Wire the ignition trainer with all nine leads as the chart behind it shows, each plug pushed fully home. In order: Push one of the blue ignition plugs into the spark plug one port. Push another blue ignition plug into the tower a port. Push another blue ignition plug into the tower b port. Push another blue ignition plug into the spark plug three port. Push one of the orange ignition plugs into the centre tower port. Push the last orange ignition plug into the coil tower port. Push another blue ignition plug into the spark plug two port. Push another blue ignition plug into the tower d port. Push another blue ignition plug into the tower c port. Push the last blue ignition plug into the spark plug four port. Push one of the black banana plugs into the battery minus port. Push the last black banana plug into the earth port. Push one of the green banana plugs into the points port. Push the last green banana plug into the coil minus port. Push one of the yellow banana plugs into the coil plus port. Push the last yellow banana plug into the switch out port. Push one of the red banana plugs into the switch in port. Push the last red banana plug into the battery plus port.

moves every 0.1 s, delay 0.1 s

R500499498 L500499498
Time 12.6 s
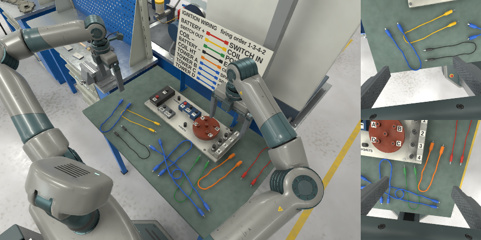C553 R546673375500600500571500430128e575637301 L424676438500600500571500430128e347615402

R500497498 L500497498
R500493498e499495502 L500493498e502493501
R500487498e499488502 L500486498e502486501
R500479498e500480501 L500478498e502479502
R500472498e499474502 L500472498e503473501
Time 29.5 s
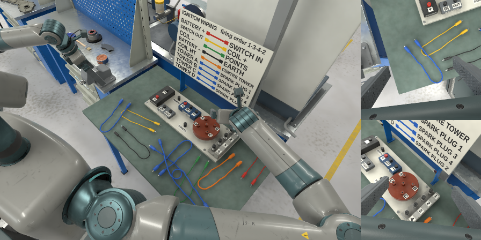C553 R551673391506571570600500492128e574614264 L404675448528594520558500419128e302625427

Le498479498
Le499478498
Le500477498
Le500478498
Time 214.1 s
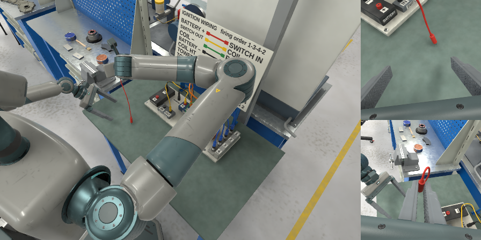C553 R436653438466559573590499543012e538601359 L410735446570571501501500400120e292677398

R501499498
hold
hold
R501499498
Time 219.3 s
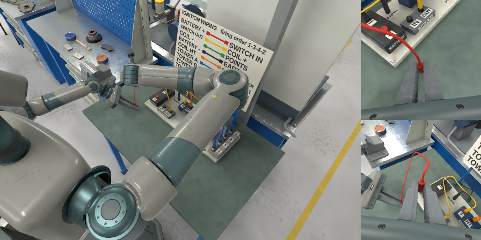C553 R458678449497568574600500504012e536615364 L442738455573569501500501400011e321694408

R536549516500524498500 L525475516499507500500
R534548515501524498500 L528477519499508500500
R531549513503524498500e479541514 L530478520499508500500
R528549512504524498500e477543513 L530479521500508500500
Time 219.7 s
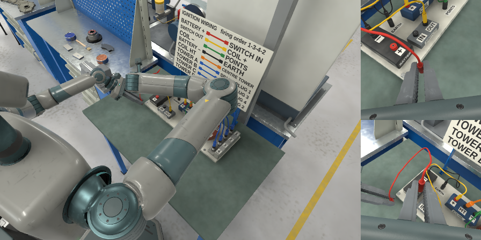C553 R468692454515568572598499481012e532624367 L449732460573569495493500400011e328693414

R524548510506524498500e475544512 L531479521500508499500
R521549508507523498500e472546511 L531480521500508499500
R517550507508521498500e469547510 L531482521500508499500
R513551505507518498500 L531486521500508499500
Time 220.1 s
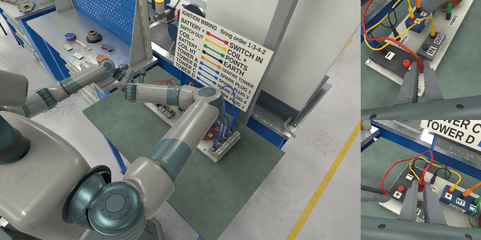C553 R476708457534563569590499456012e525638371 L459726467572568488484500401011e342689421

R509550502506513498500 L528492518500507499500
R505547500504508498500 L523499515500506499500
R503537499e485528499 L515503509
R501525498501502500500 L508505505500502500500
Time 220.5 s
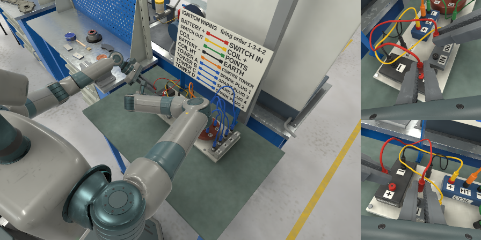C553 R479724459546558567583500444012e516652372 L467724473572567482476499403011e355686427

R500514498
hold
hold
hold
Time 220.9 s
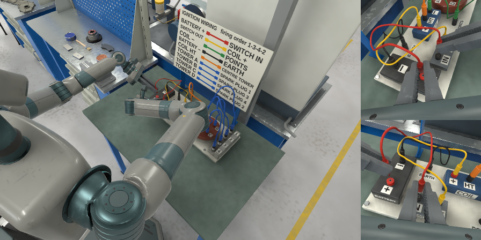C553 R479729459547558567582500443012e514657372 L468725474572567481475499403011e359685428

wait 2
R500501499 L501500498501500501500
R500503499 L501502498501500502500
R500505498 L501503497502500503500
R500507498 L501504498502500504500
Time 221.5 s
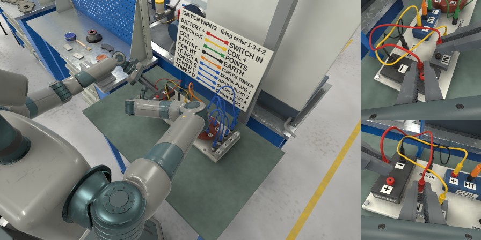C553 R479730459547558567582500443012e514657372 L469726474571568481475499403011e359685428

R500508498 L501506498
R500508499 L501506498
R501508499500500499500 L501507498
R501507499 L500507498
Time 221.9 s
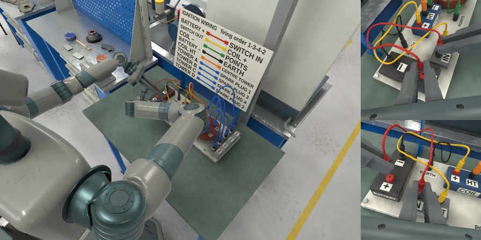C553 R479733459546558567582500443012e513660371 L469728474569570482475500403011e360685428

L500507498
L500506498
hold
hold
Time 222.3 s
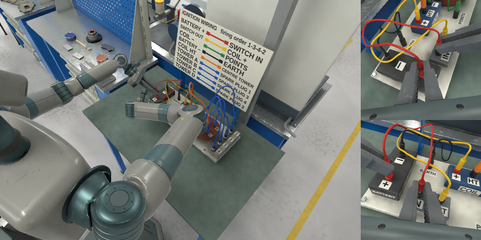C553 R479734459547558567582499443012e512660371 L469730474569570482475500403011e360686427

hold
hold
R500503499 L501503498
R500506499 L501506498
R501509499e496505500 L501509498
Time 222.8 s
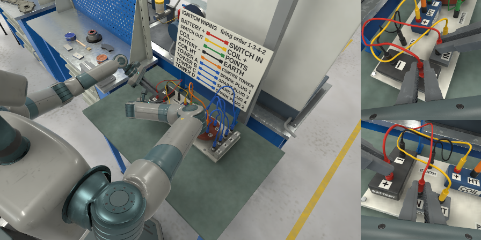C553 R479735459547558567582499443012e512661371 L469731474569570482475500403011e360686427

R501511499e496505500 L501511499
R501512499e496505500 L501512498
R501513499 L501513498
hold
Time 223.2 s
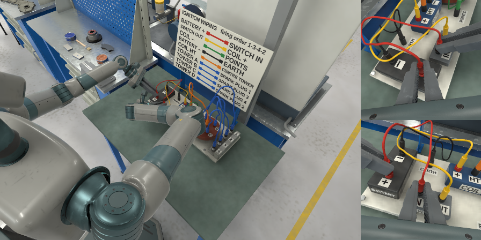C553 R479737459548556568582500443012e511662371 L469732474570570483475501403011e361687427

hold
R501506499 L501506498
R501504499 L501504498
R501501499 L501501498
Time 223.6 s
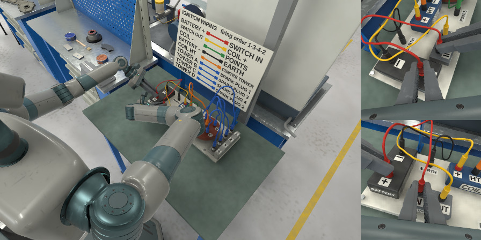C553 R479737459548556568582500443012e511662371 L469733474570570483475501403011e361687426

R501499499 L501498498
R501498499
hold
hold
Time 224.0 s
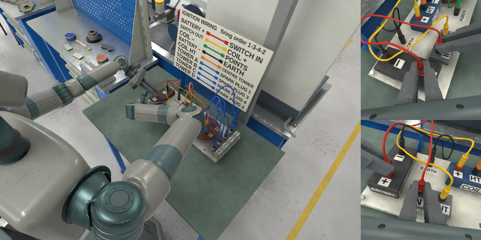C553 R479737459547558567582499443012e512662371 L469733474569570482475500403011e361687427

R500498499500500500514 L501498498500500500515
R500498499500500500512 L501497498500500500512
hold
L500498499
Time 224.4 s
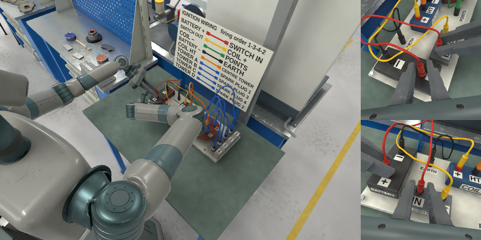C553 R479737459547558567582499443024e512661371 L469733474569570482475500403023e361687427

hold
hold
hold
R501499498
hold
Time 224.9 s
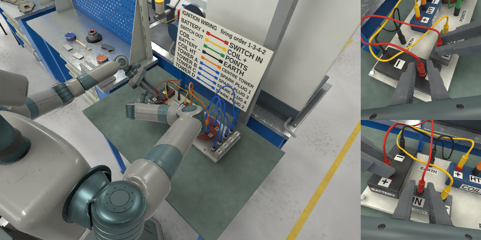C553 R479737459547558567582499443024e512661371 L469733474569570482475500403023e361687427

hold
R498496495 L497496499
R496493492 L493492500
R491486485 L486485502
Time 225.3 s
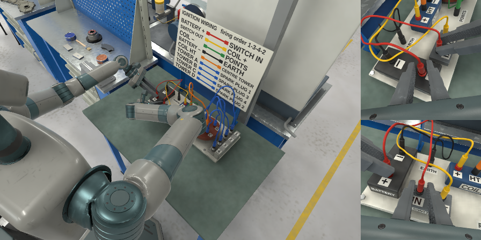C553 R479736458547558567582499443024e512661371 L469732474569570482475500403023e361687427

R488480479e503492502 L481477503
R484471474e504487503 L476468504
R482464471e504484504 L473461505
R481458467e505481504 L472454504
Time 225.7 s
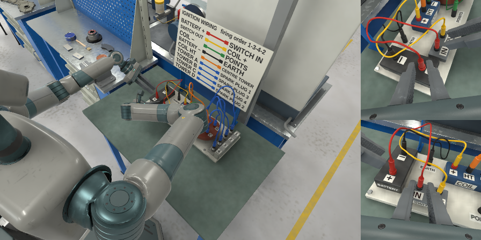C553 R474730452547558567582500443024e513659372 L462725476569570482475500403023e356685428

R482455463500499500500e507480503 L472451502
R489460454499497500500e514481499 L476458490500498500500
R497467447498494501500e525483492 L481470476500496499530
R511478441496490501500e541483482 L489486458500492499500
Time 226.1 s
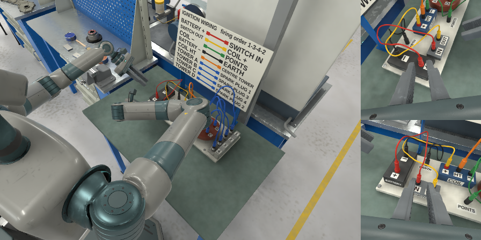C553 R469716438544559568584500446024e518652372 L453710475569570484477500403035e344679429

R525485440495487501500e557482470 L495499443500490498540
R540490445494484501500e570474458 L499508433499489498540
R551492451494482502525e578469444 L501512429499488497535
R559492458495482502500e581464432 L501513430499489497500
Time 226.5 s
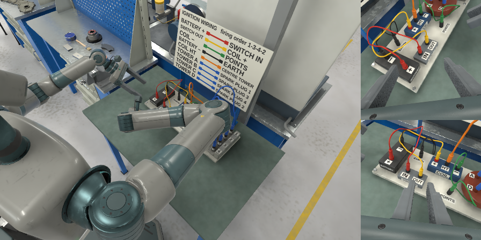C553 R477712423534562571591498458026e531647365 L452711459571570492487501401107e334683424

R563493461496482502540e580464419 L501514435499490497500
R566494464497483502540e573464410 L501513449499492497500
R565496465498485501531e566468404 L500511464
R559500462498486501500e553476404 L500507479500497499500
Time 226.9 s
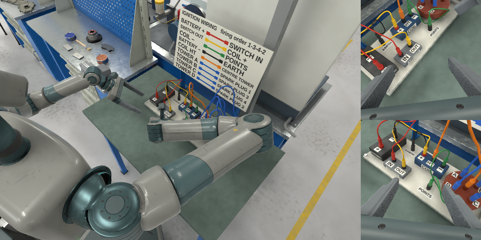C553 R497710411518566573597499477103e557636341 L452716440574567500499501400110e325691414

R550504455499488501500e543485404 L500503490500499499500
R536509445499489501500e532503404
R525513436500490501500e524513402 L500500498
R516516432500491501500e516520402
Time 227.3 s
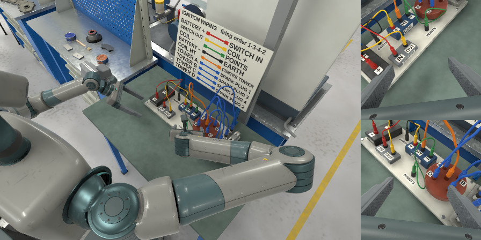C553 R513712394506567574600500492110e574632302 L452717437574567501501500400110e323693411

R512516433501492500500e509519405
R509514444501494500500e502515422
R506510458500496500500
R503505476500497500500
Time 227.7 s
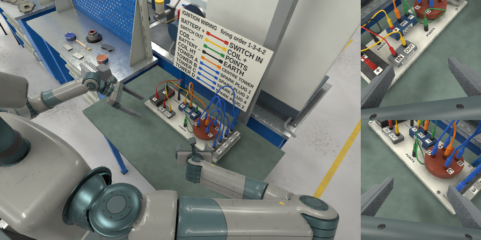C553 R516717375501567575600500499110e575637276 L452717436574567501500500400110e323693411

hold
hold
R500500498
hold
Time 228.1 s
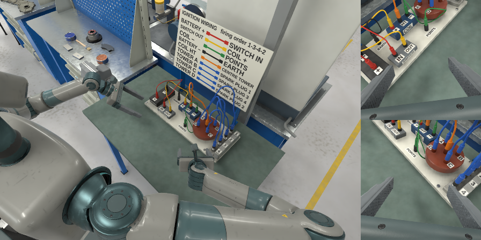C553 R517718373499567575600500501110e575637272 L452717436574567500500500400110e323693411

hold
hold
hold
R498499500 L498499500
R497500501
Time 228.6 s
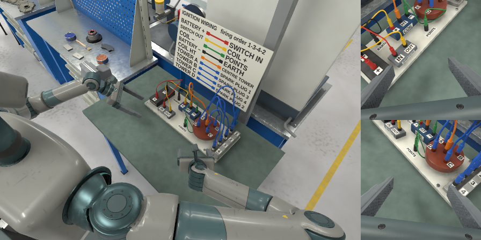C553 R517718372499567574600500501110e575637271 L452717436574567500500500400110e323693411

L498499500
hold
R499499499
hold
